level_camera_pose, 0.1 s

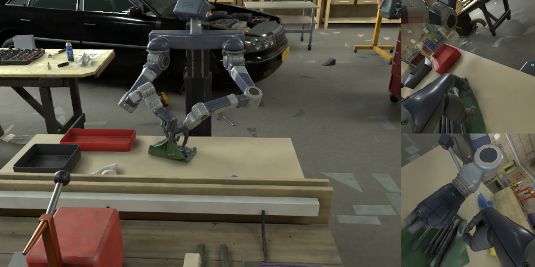R -159 806 1695, -6 98 -18, 95 0 -32, 0, tips 15 40 123, 16 54 124, 7 45 63, -11 43 56, -22 42 51. L -118 904 1795, -5 100 2, 93 5 -35, 29, tips 15 -25 124, 23 -69 125, 6 -69 125, -10 -40 66, -21 -39 60. Base. Camera 1744, 0 43 90, 100 1 0
R460701674494598482595500468000t500500500i500500500m500500500r500500500l500500500 L471726699495600502593505465029t500500500i500500500m500500500r500500500l500500500 B500500500

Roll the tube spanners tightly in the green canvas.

Rt503524489i505477488m500499501 L470727699495600502593505465030
